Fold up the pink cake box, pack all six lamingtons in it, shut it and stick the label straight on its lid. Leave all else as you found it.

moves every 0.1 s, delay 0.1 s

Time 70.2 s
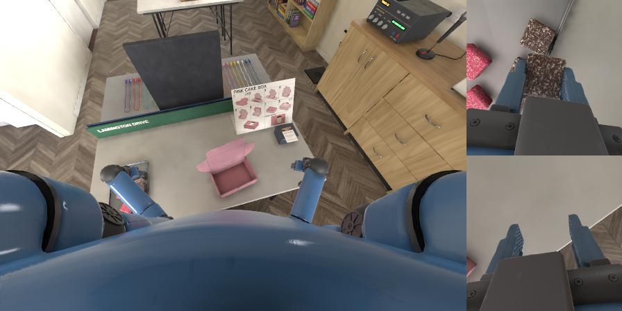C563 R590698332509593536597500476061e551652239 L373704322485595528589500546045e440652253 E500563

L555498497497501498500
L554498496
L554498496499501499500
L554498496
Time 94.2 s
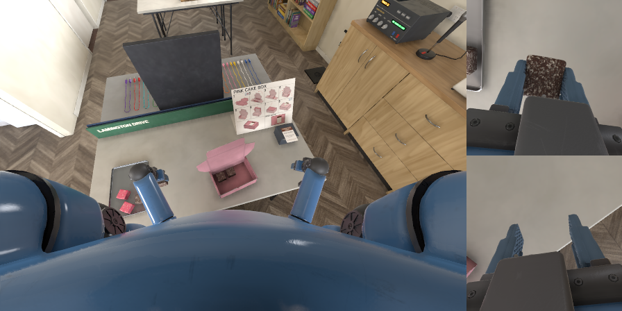C563 R590698332509593536597500476061e551652239 L405703316493598518596501529046e452652239 E500563

L552497498500496499500
L551497497501496500500
L551497496503496500500
L551498495504496500500
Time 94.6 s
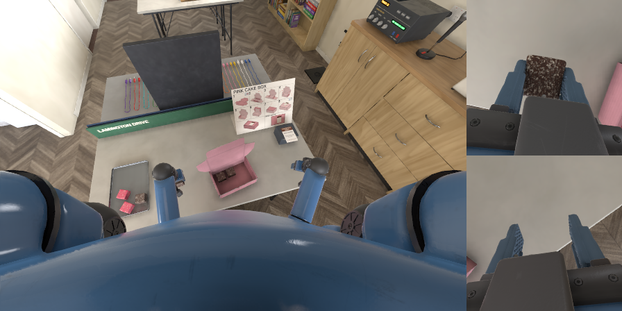C563 R590698332509593536597500476061e550652239 L430702315492598518593502536046e451650228 E500563

L551498495505496501500
L551498498505497501500
L551499504506498501500
L550500511506498501500
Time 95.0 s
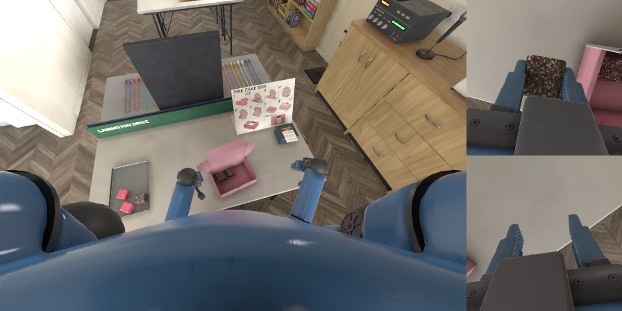C563 R590698332509593536597500476061e550652239 L453701314488596524591501541046e442648222 E500563

L550501517505499502500
L548501521505500502500
L547501524505500501500
L547501525505500501500
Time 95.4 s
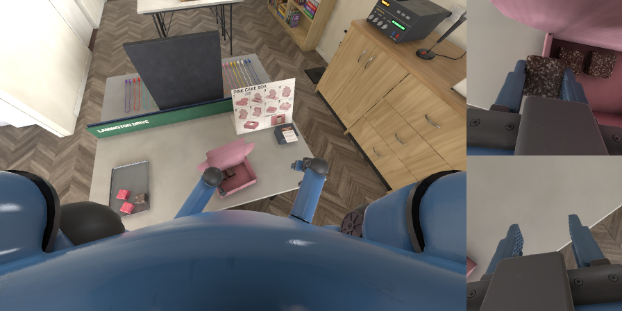C563 R590698332509593536597500476061e551652239 L474701321484593532590501543046e438651234 E500563

L546501525505501502500
L544501526504501501500
L543501528503500501500
L542503528502500501500
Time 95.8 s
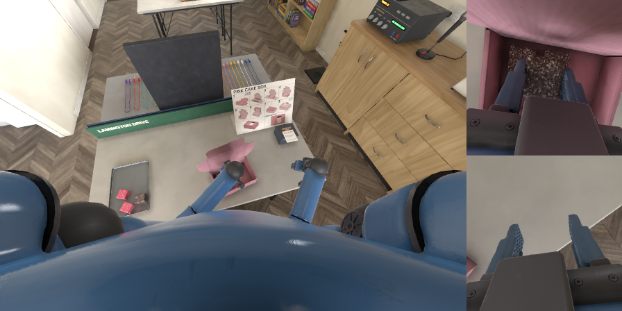C563 R590698332509593536597500476061e550652239 L494702333481590538590500543046e449652250 E500563

L539512525
L533523521
L521533513
L509539506
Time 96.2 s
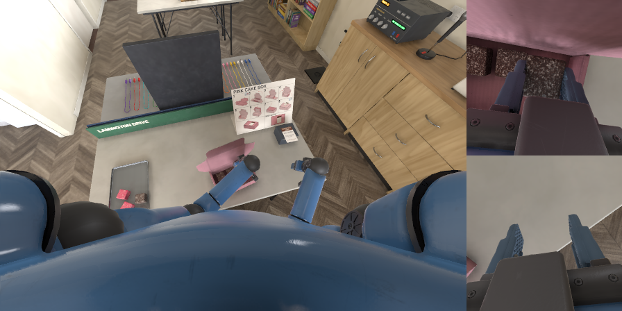C563 R590698332509593536597500476061e550652239 L510709343480590539590501543046e463649264 E500563

L502533501
L499523499
L499517499
L499513499500500500508
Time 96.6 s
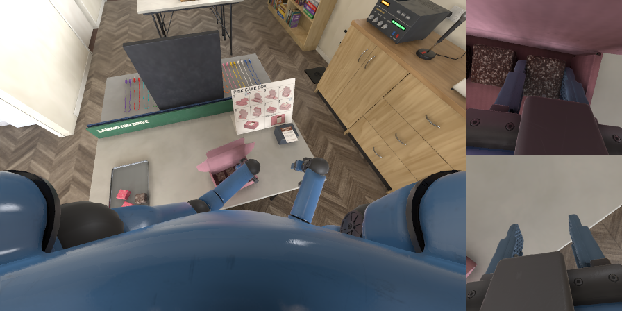C563 R590698332509593536597500476061e551652239 L511722344481590539590501543046e467648267 E500563

L499507500
L500502500
hold
hold
hold
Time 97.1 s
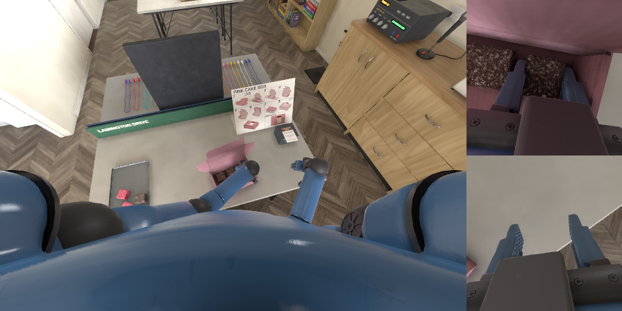C563 R590698332509593536597500476061e550652239 L511725344481590539590501543046e468647268 E500563

hold
hold
hold
hold
hold
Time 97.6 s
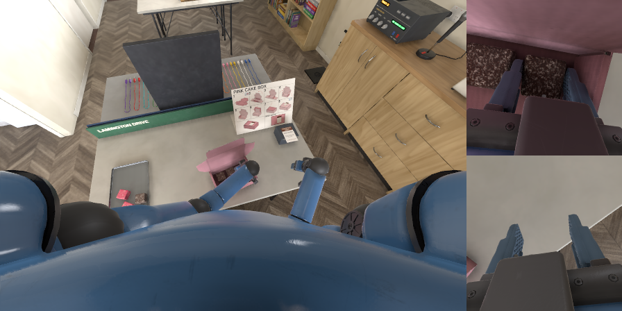C563 R590698332509593536597500476061e550652239 L511725344481590539590501543054e468647268 E500563

hold
L500477500
L498455499
L490451493
L479458486500500500503
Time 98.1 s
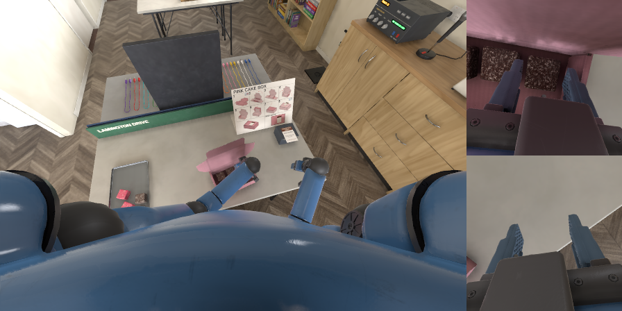C563 R590698332509593536597500476061e550652239 L511713343481590540591500542054e466648266 E500563

L468473479
L459488473499500500504
L455495471498500499500
L454498471497500499500
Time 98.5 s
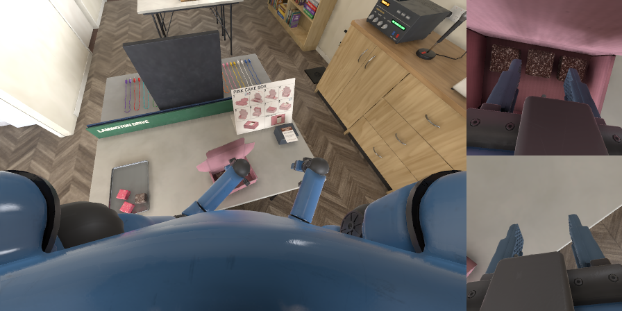C563 R590698332509593536597500476061e550652239 L498703335482590539591500542057e453652255 E500563

L454499472496499499500
L454499474496499499503
L453499475495500498500
L452499476494500497500
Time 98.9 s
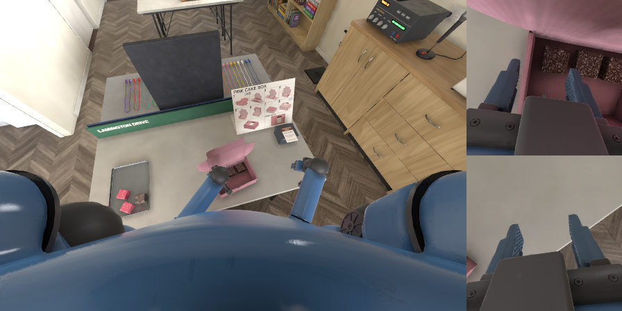C563 R590698332509593536597500476061e551652239 L478702323484593534591500543061e440652239 E500563

L452500479494501498500
L451501483493502498500
L449501489492503498500
L449502494492504498500
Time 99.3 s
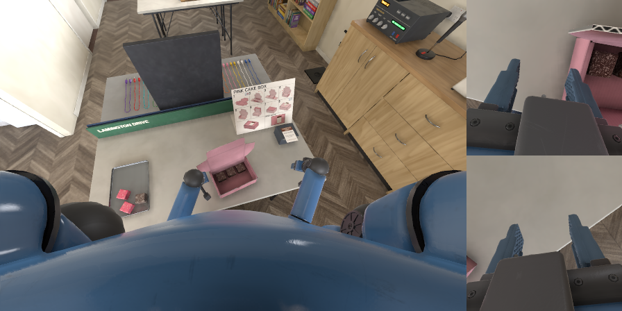C563 R590698332509593537597500476061e551652239 L453702313490597524592500540061e439649223 E500563

L448504496491506498500
L447504498491507498500
L447504498493507499500
L447504497494507499500
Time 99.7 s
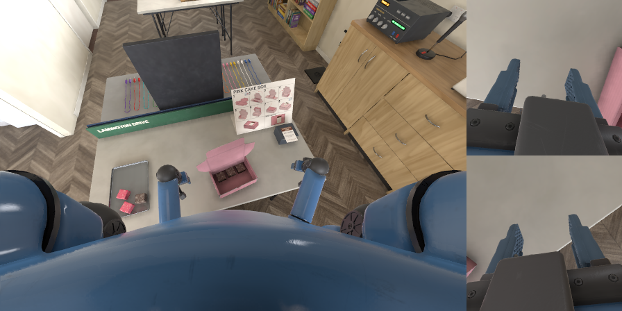C563 R590698332509593536597500476061e550652239 L433703312495599513595500533061e450649225 E500563

L447503495494507500500
L447503494495507501500
L447504493497508501500
L447504491499508501500
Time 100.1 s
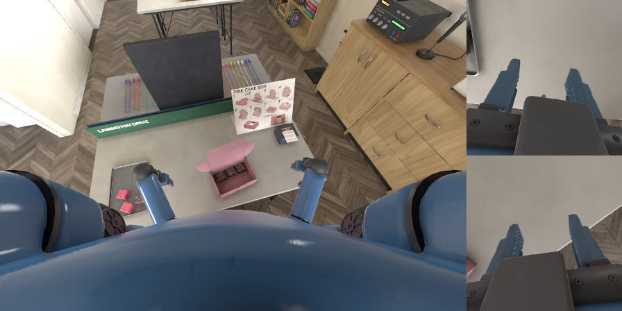C563 R590698332509593536597500476061e550652239 L407705309498600506598501520061e453652237 E500563

L447503490501507501500
L447503490502508501500
L447504489503508501500
L447504489504508501500
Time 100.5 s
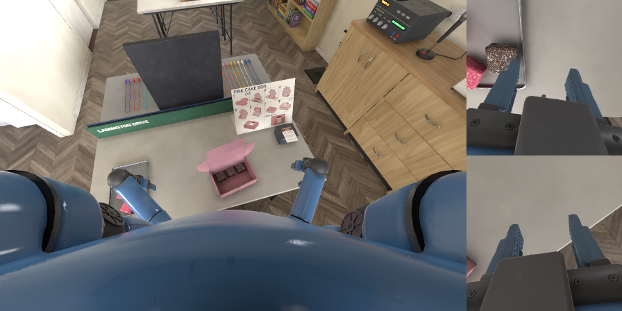C563 R590698332509593536597500476061e550652239 L387706305498600508599501510061e447652247 E500563

L448504489505508501500
L448503488505508501500
L448503488505508500500
L450503489504507500500
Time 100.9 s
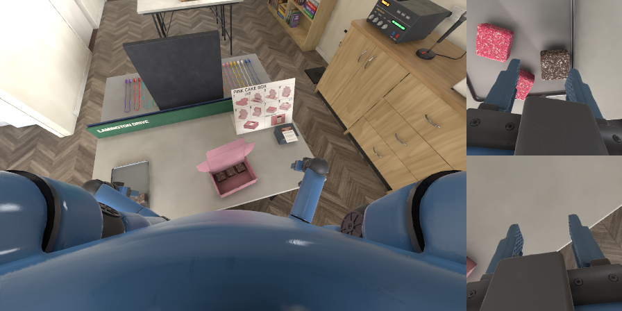C563 R590698332509593536597500476061e550652239 L361709299500599517600501496061e435651253 E500563

L455502491503506500500
L464502493502505500500
L480501496501503500500
L494499498
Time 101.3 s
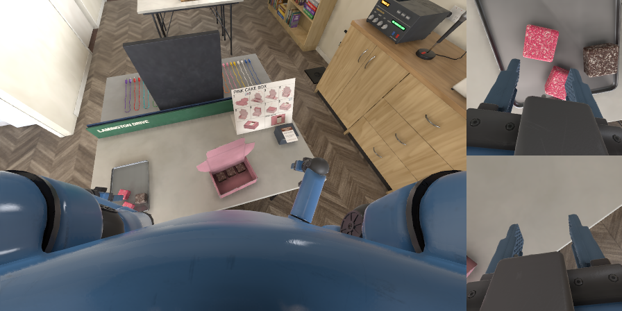C563 R590698332509593536597500476061e551652239 L345710296502598521599500488061e419647257 E500563

hold
L501499500
hold
hold
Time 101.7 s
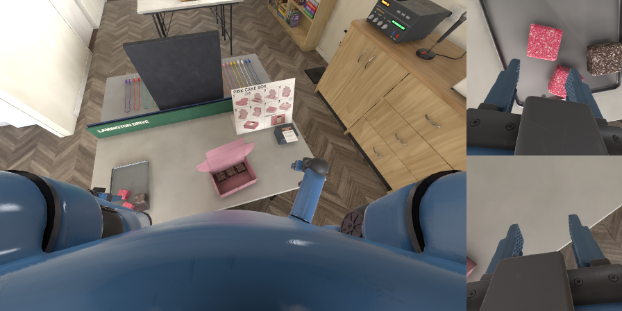C563 R590698332509593536597500476061e550652239 L343710295502598521599500487061e417647257 E500563

L501512510500501500500
L502524519
L502529518
L501529513
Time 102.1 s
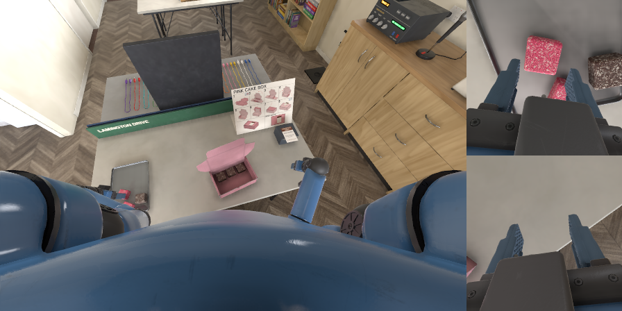C563 R590698332509593536597500476061e551652239 L344717300503598521599500486061e416646259 E500563

L501524508
L501517504
L500508501
L500502500
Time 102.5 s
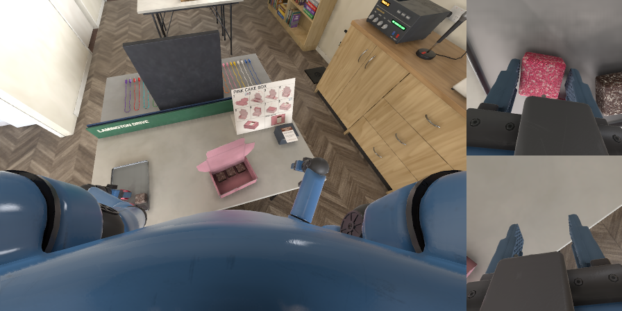C563 R590698332509593536597500476061e551652239 L344726303503598521599500486061e413645261 E500563

hold
L501500500500501500485
hold
hold
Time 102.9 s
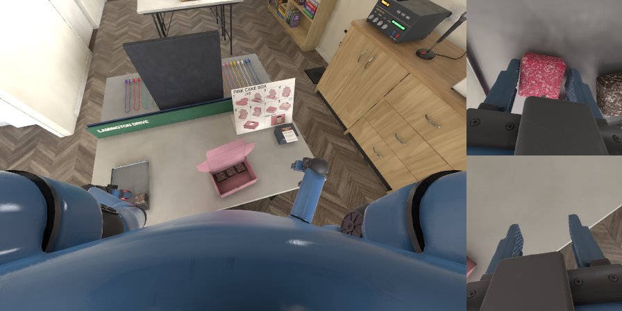C563 R590698332509593536597500476061e550652239 L344727303503598521599500485061e413645262 E500563

hold
hold
L500499500500500500497
hold
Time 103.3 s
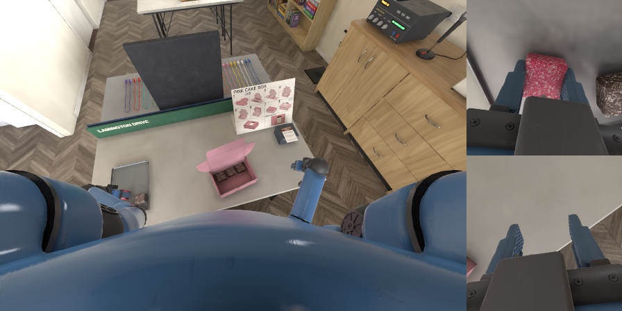C563 R590698332509593536597500476061e550652239 L344727303503598521599500485046e413645262 E500563

L500500500
L500499500
L500493500
L500485500
L500474500
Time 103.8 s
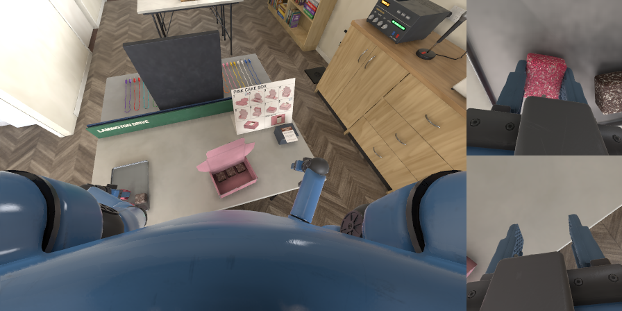C563 R590698332509593536597500476061e551652239 L344725303503598521599500485044e413645261 E500563

L500468500
L500479499
L500493499
hold
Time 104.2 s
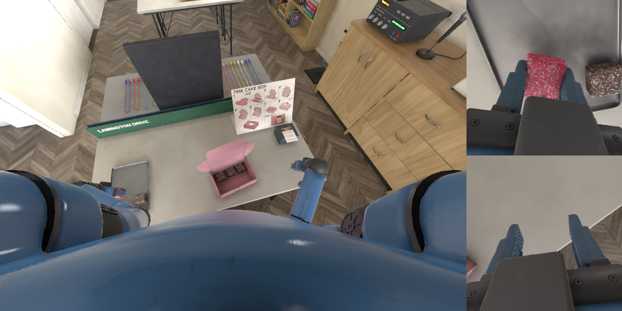C563 R590698332509593536597500476061e550652239 L344715303502598521599501485044e415646260 E500563

hold
hold
L514485502499498500500
L529473504497496500500
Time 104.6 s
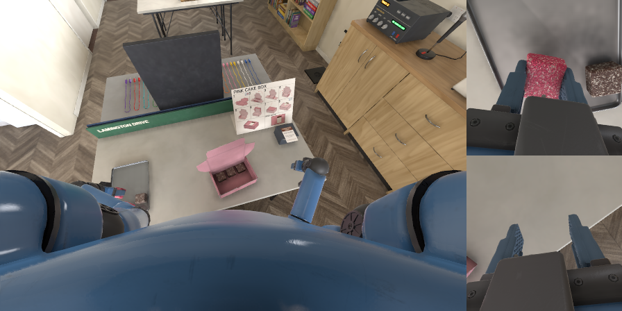C563 R590698332509593536597500476061e551652239 L345714303503598521599500486044e416646260 E500563

L542479504496494500500
L550490505496493500500
L554496505496493500500
L553498505495493500500
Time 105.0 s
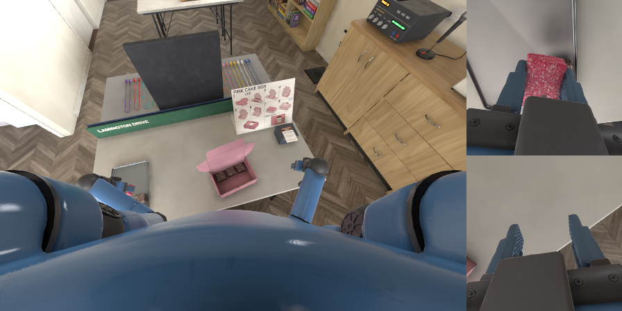C563 R590698332509593536597500476061e550652239 L361706305501599516600500494044e430650257 E500563

L553498505495492500500
L553498505496492499500
L554498504496493499500
L554498504497493499500
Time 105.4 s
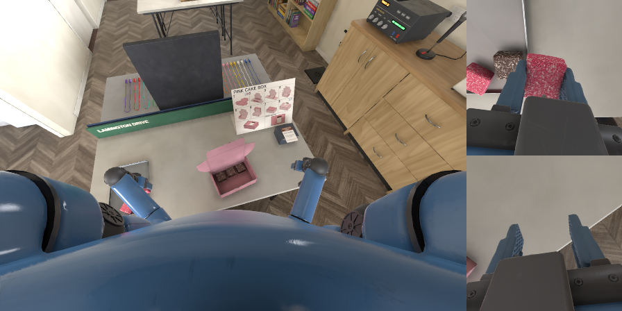C563 R590698332509593536597500476061e551652239 L388705307499600508600501507044e445652249 E500563

L553497504498492499500
L553497503499492499500
L554498502500492499500
L554498502501492499500
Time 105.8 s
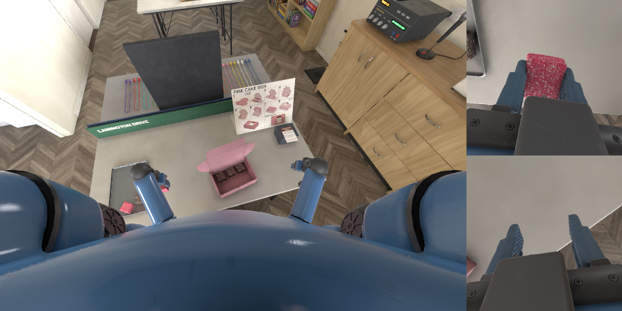C563 R590698332509593536597500476061e550652239 L411704309498600505598501519044e452652239 E500563

L554497502502492499500
L554497501503493500500
L554498501503493500500
L553498500504492500500
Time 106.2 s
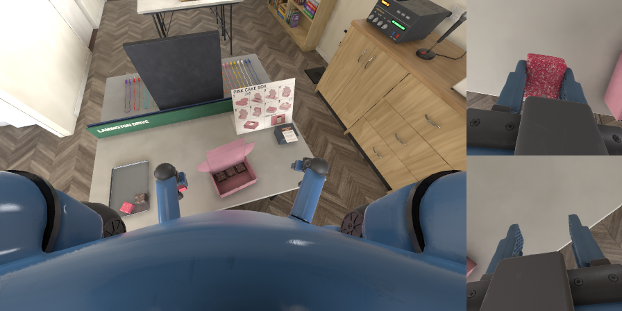C563 R590698332509593536597500476061e550652239 L435703309496600507595502531044e451650227 E500563

L553498500504493500500
L554498502504494500500
L554500505504495500500
L553501509504497501500
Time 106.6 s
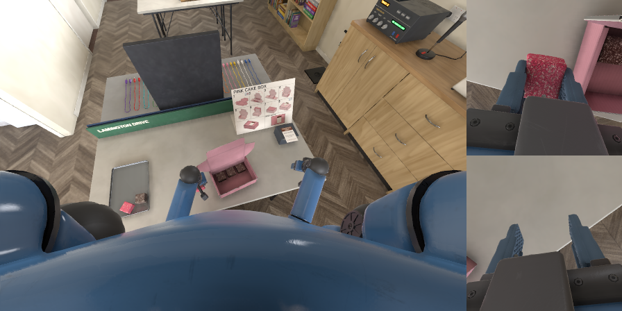C563 R590698332509593536597500476061e551652239 L459702309493599513591501541044e441649225 E500563

L553501514503499501500
L553502517503500500500
L553502518502500500500
L551504518502500500500
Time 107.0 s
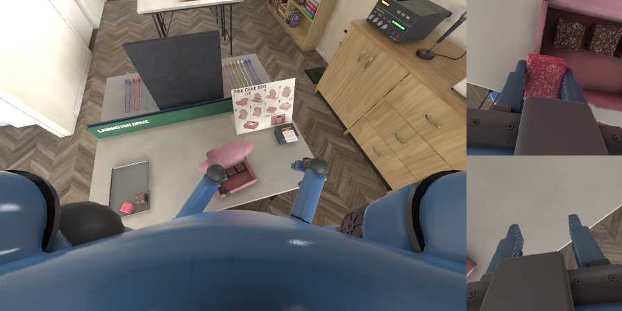C563 R590698332509593536597500476061e551652239 L481703315491598518590501543044e440651237 E500563

L548511519
L542520518
L527533513
L513541506
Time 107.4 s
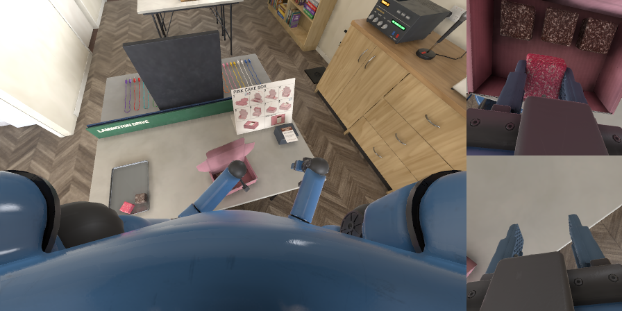C563 R590698332509593536597500476061e550652239 L499708322490598519590501543044e451652252 E500563

L504535502
L500525500
L499518500
L500513500500500500510
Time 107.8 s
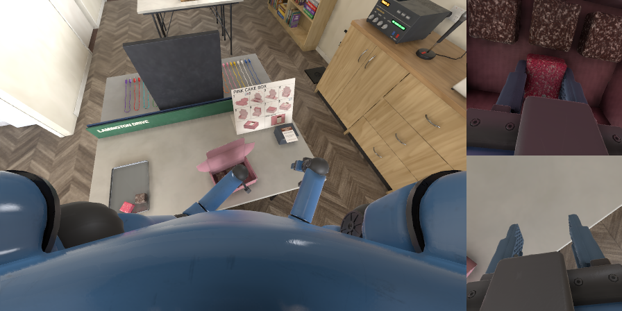C563 R590698332509593536597500476061e550652239 L503723323491598519590501543044e454652255 E500563

L500507500
hold
hold
hold
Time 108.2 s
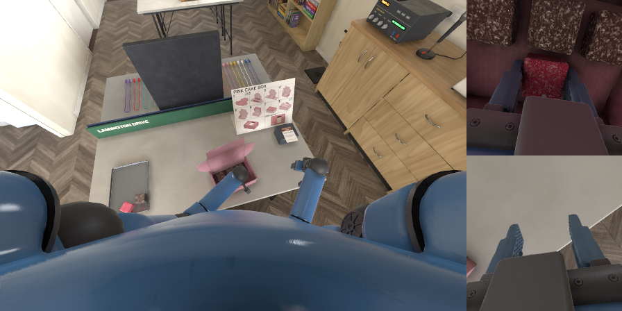C563 R590698332509593536597500476061e550652239 L503726323491598519590501543054e454652256 E500563

hold
L500478500
L498457500
L491452496
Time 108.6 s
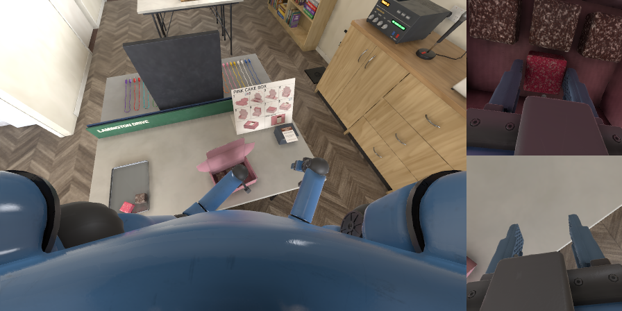C563 R590698332509593536597500476061e550652239 L503720323491598519590500543054e454652255 E500563

L481459491500500500503
L469472486
L459485482498500500505
L453493480497500499500
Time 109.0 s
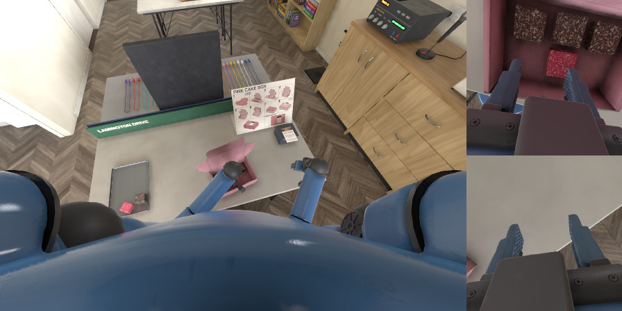C563 R590698332509593536597500476061e550652239 L492704319491598519591500542059e447652249 E500563

L452497481496500498500
L453498482495500498500
L453499483494500498503
L452499484494501498500
